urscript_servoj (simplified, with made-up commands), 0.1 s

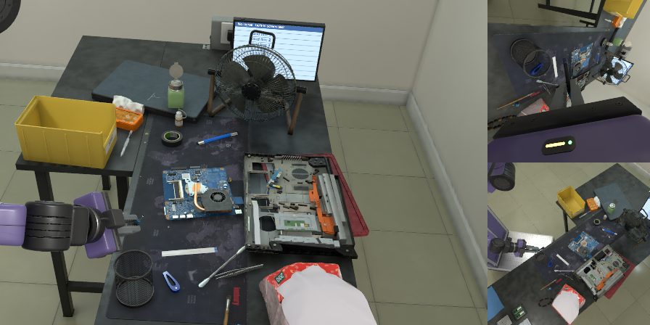R joints -14 -70 53 126 100 -47 -22, 436 -228 208, 73 24 -64, 27 76 59, 11. Torso joints 572. Camera -12 -923 1020, 58 53 -62, 71 -70 7
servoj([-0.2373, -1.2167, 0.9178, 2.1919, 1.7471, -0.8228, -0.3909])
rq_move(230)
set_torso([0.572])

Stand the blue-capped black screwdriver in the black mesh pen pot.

servoj([-0.2376, -1.2037, 0.9459, 2.1990, 1.7047, -0.8752, -0.4949])
rq_move(255)
